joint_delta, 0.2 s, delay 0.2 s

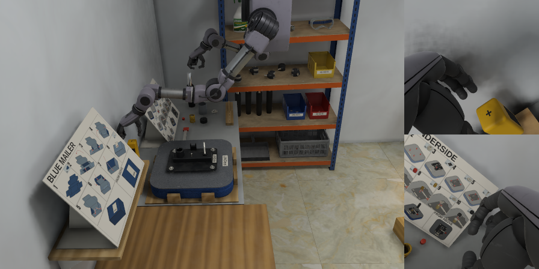R joints -14 25 134 16 -80 17, 390 -330 336, 0 0 -100, 100 1 0, 11, tips 15 28 108, 22 64 110, 5 43 74, -11 40 66, -27 38 59. L joints 34 4 63 3 -61 0, 671 306 269, 0 0 -100, -100 -3 0, 58, tips 15 -12 124, 24 -85 126, 5 -85 125, -14 -85 122, -36 -85 109. Torso joints 647. Base. Camera 201 1747 1143, 8 -85 -52, -100 -5 -7

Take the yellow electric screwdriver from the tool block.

R500501500501500501501t500500500i500500500m500500500r500500500l500500500 L517496466494521500502t500502500i500501500m500501500r500500500l500500500 B500500500
